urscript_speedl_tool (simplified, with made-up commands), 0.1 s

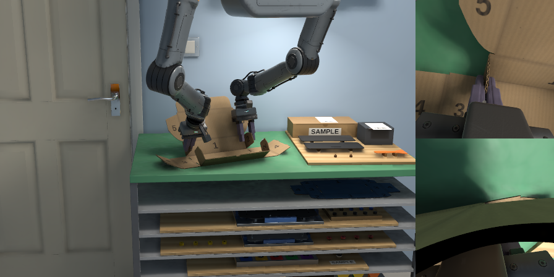R 162 543 2065, 13 95 -28, 91 0 41, 38. L -77 546 1945, -22 85 49, 91 0 42, 6. Base. Camera 1442, 0 25 97, 100 0 0

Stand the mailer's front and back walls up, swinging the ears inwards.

right: speedl(in_tool([0.000, 0.000, 0.000, 0.00, 0.00, 0.00]), a=5)
right: rq_move(254)
left: speedl(in_tool([0.000, 0.000, 0.000, 0.00, 0.00, 0.00]), a=5)
left: rq_move(255)
set_base([0.000, 0.000, 0.00])
